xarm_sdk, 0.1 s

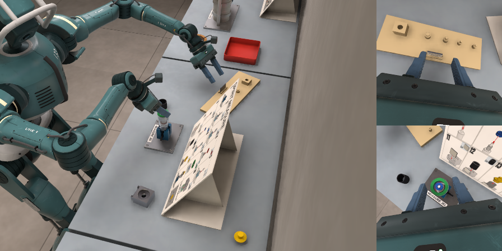R 471 90 147, 43 43 -80, 71 -70 1, 55. L 602 409 80, 64 -24 -73, -36 -93 -1, 54. Base. Camera 818 -903 1092, -18 69 -70, 97 25 1
right.set_servo_cartesian([470.9, 90.2, 146.9, 179.6, -37.1, 45.5])
right.set_gripper_position(425)
left.set_servo_cartesian([602.2, 408.7, 80.4, -179.6, -43.4, -21.2])
left.set_gripper_position(418)
base.move(0.0, 0.0, 0.0)

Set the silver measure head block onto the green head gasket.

right.set_servo_cartesian([471.2, 66.8, 160.8, 173.6, -33.7, 56.7])
left.set_servo_cartesian([602.2, 408.6, 80.4, -179.6, -43.3, -21.2])
base.move(0.0, 0.1, 0.0)
